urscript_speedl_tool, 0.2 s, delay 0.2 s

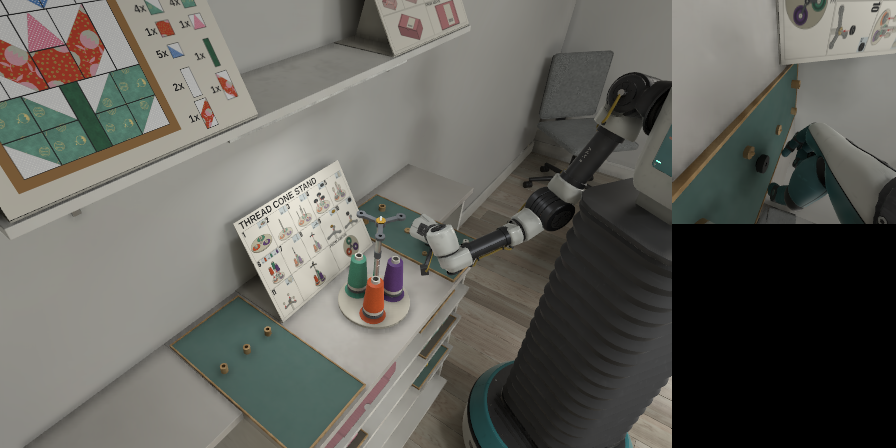R 309 892 1113, 51 61 61, -77 0 64, 27, tips 15 18 124, 15 75 125, 7 44 74, -10 40 66, -22 39 59. Base. Camera 941, 1 61 80, 100 -1 0

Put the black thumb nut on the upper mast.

speedl(in_tool([0.000, 0.000, 0.000, 0.00, 0.00, 0.00]), a=5)
rq_move(86)
set_thumb([0.000, -0.094, -0.002])
set_index([0.021, 0.088, -0.001])
set_middle([-0.006, 0.124, 0.179])
set_ring([0.000, 0.000, 0.000])
set_little([0.000, 0.000, 0.000])
set_base([0.000, 0.000, 0.00])
